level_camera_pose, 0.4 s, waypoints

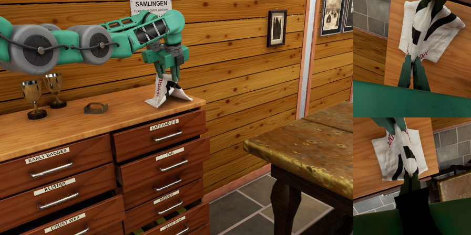R -17 264 1160, 2 95 32, 82 -19 54, 4. L -73 266 1242, 19 98 9, -79 21 -57, 8. Base. Camera 1309, -2 34 94, 100 5 0
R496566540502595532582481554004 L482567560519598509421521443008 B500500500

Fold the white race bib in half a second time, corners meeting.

R506548547516589542578462550006 L491549567534591523427541446004
